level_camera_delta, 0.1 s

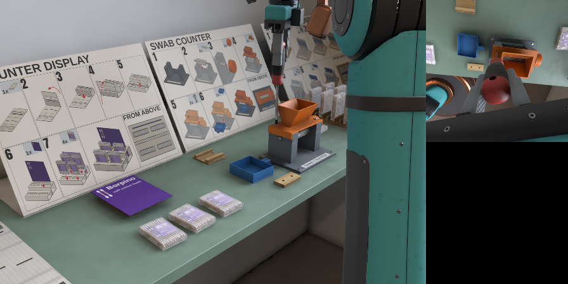R 155 245 1085, 0 100 0, 42 0 91, 31. Camera 500, 0 39 92, 100 0 0

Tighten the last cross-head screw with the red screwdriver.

R498483499499504499490
